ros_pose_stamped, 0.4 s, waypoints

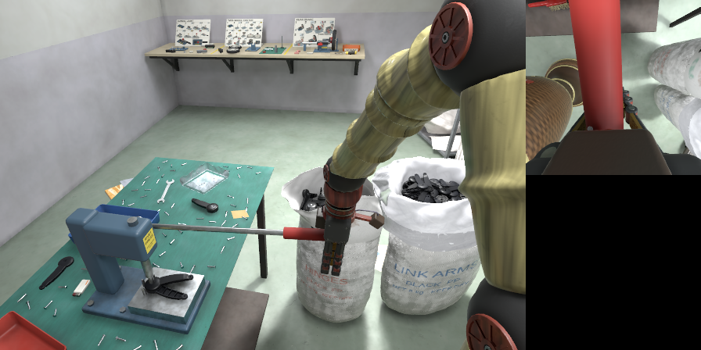R 319 -328 910, 6 -5 -100, 33 -94 6, 18. Base. Camera 124 233 1532, 48 -70 -53, -84 -55 -4
pose: {position: {x: 0.3189, y: -0.3282, z: 0.9097}, orientation: {x: 0.985, y: 0.169, z: 0.024, w: 0.028}}
gripper: {position: 0.0175}
base: {forward: 0.0000, left: 0.0000, turn_left: 0.000}

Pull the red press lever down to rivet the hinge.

pose: {position: {x: 0.3159, y: -0.3254, z: 0.9036}, orientation: {x: 0.985, y: 0.169, z: 0.023, w: 0.026}}
